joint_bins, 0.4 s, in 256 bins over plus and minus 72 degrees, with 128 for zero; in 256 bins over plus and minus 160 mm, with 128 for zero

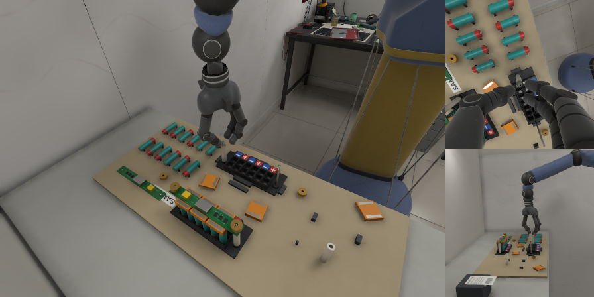R joints 113 60 -129 95 -73 12 -25, 721 -555 120, -7 2 -100, -84 53 7, 17, tips 0 -20 176, 15 19 178, -15 18 178. Torso joints 712. Base. Camera 1147 -312 529, -64 -37 -67, -46 88 -5

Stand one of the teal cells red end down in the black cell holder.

129 128 129 128 127 128 128 28 128 128 128 128 128 128 128 128 128 128 128 128 128
